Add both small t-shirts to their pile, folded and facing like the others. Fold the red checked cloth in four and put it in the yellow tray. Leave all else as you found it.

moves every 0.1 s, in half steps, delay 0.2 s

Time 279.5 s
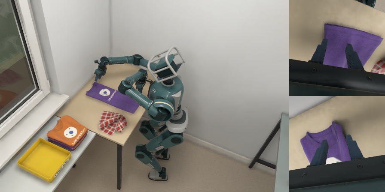C544 R426892695469595496550520584042e513852724 L521892657495599489464488408042e491819598

R537486485488530493500 L441486483509472496500
R535492486487530491504 L446492484507468497504
R533494486487530491500 L448494483507466497500
R533496486487530491500 L448496483506468495500
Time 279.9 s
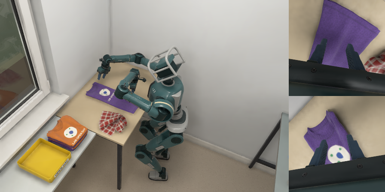C544 R435885692473596494570524567048e516851727 L506885653500600498485498401048e486817584

R534496484488530493500 L448496484506468495500
R534498484488530493504 L451496485506468495504
R533498486488530493500 L454496486507468497500
R533498485487530491500 L455498488507468497500
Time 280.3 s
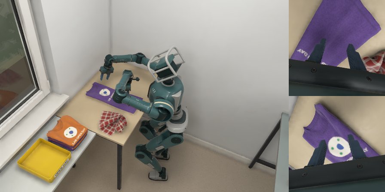C544 R442884689477597491583525550049e518852730 L496884650503600503507503400049e483818574

R533498485487530491500 L456498490506468495500
R531500486488530493500 L457500494506468495500
R531500486489530492500 L458500495506468495500
R531502486489528492503 L462500498504468494503
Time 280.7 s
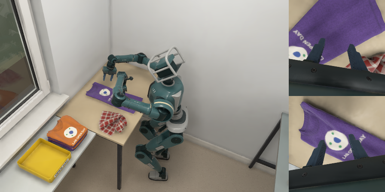C544 R449884686480597487594523527053e521853732 L486884647505599509531507405053e482819567

R531504486491526491500 L462502500503466492500
R530506484491524491500 L462506500503466492500
R527506483493524490500 L461508501503468492500
R528508485493524490500 L463508502503468492500
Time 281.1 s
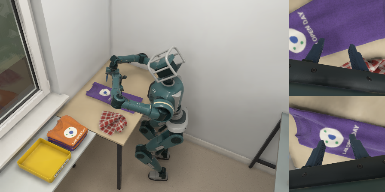C544 R457884682483597483598517502056e523855734 L476884647508599515557508418056e481821564

R528510485491524491500 L465510501501468493500
R528512485491524491500 L465512501501466493500
R525512484493524490500 L467512505504466494500
R526514481493524490500 L468514506504468494500
